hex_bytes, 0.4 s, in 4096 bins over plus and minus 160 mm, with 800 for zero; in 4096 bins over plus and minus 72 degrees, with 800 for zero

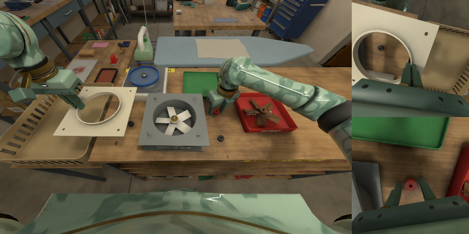R 184 433 317, 0 100 0, 95 0 30, 46. L -324 304 247, 0 100 1, -100 0 2, 3. Base. Camera 447, 0 84 55, 100 0 0

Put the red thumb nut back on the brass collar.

7FC804805800800800FFF800800800800800800FFE800800800
